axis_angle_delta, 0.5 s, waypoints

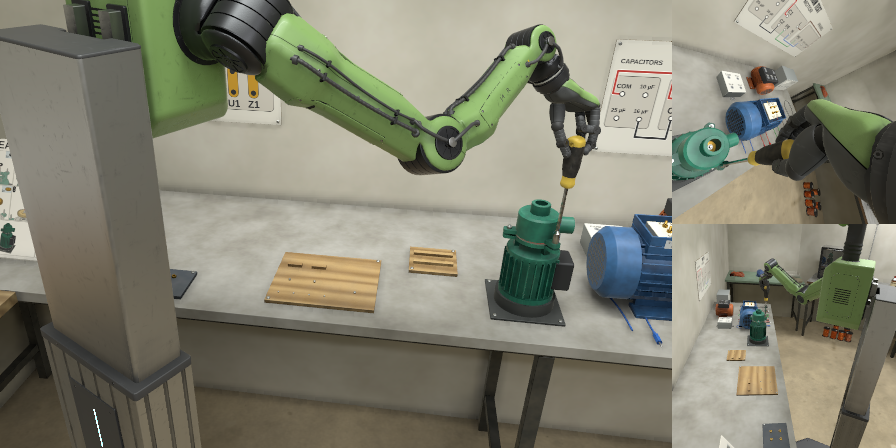R 608 -495 383, -15 -29 -94, 88 -48 0, 23, tips 15 27 124, 24 64 125, 7 66 125, -10 41 62. Base. Camera -530 -760 767, 72 52 -46, 60 -80 2

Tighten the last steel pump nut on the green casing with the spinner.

position: -0.1 -0.2 -0.1; rotation: 0.43 -0.32 -0.84 16.1; gripper: 0.7; thumb: 0.6 3.8 -1.8; index: -0.4 -2.0 -0.8; middle: -0.2 -1.9 -0.9; ring: 0.0 0.1 -0.5
base: 0.0 0.0 0.0
